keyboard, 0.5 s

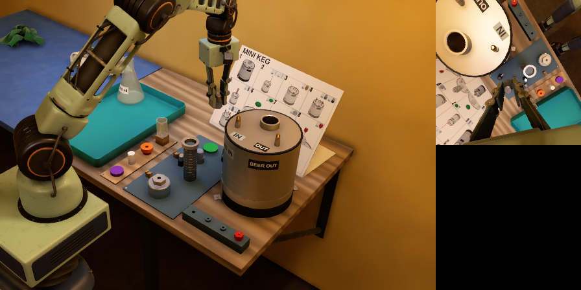R 35 755 1236, 3 100 -1, -85 2 -52, 22. Base. Camera 1813, 3 60 80, 100 -5 0

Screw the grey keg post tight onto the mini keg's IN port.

> d45 r32 s58 q41 j1 x14
